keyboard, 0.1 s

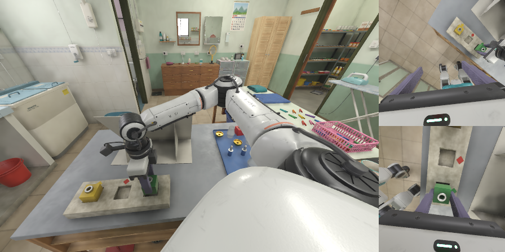R -150 450 274, 0 100 0, -10 0 100, 50. L -348 143 45, 0 100 0, 62 0 78, 128. Base. Head -52 34. Camera 535, 0 57 82, 100 0 0

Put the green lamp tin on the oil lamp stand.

R> f2 x8
